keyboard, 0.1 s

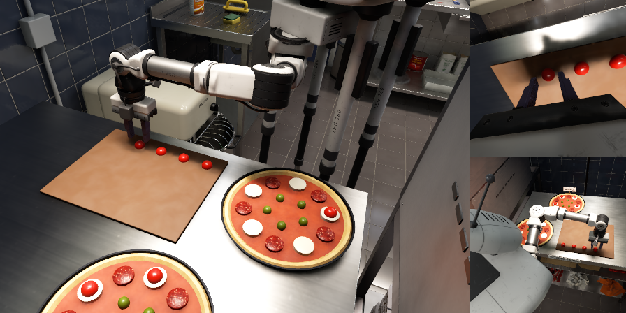R -249 567 784, -1 100 -1, 94 0 -35, 41. Base. Camera 614, 3 63 78, 100 -4 0

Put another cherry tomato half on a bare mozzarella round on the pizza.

> a1 f9 s1 x3
